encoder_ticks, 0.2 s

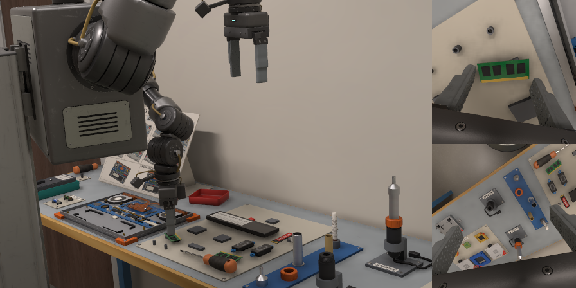R joints 153 13 -126 128 -38 38 -156, 369 -114 1291, 0 0 -100, 0 100 0, 110. L joints 64 50 -112 119 -58 -34 131, 319 316 846, 0 0 -100, 36 93 0, 69. Torso joints 878. Base. Camera -189 -1300 1457, 37 90 -23, 92 -39 -6
3785,2191,614,3509,1621,2475,271,110,2777,2616,769,3401,1387,1657,3543,69,878,0,0,2048

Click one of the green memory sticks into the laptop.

3783,2191,613,3510,1621,2472,271,110,2795,2609,737,3398,1409,1662,3260,42,879,0,0,2048
